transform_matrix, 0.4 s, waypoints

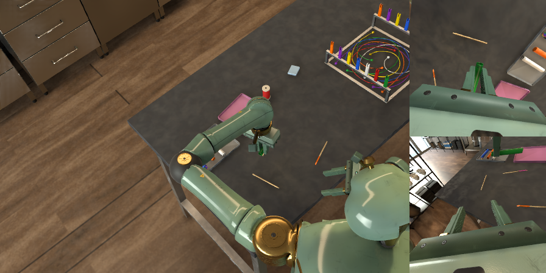R 378 130 102, -1 86 -50, 100 1 0, 59. L 473 347 110, 1 0 -100, 35 94 1, 14. Camera -343 149 1399, 53 26 -81, 23 -96 -16
right matrix: -0.001 1.000 -0.008 0.378 0.502 0.007 0.865 0.130 0.865 -0.003 -0.502 0.102; gripper: 0.059
left matrix: -0.937 0.350 0.010 0.473 0.350 0.937 0.003 0.347 -0.008 0.006 -1.000 0.110; gripper: 0.014

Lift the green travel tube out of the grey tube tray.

right matrix: 0.000 1.000 -0.007 0.378 0.503 0.006 0.864 0.130 0.864 -0.003 -0.503 0.102
left matrix: -0.359 0.933 -0.003 0.408 0.933 0.359 0.001 0.263 0.002 -0.002 -1.000 0.110; gripper: 0.000
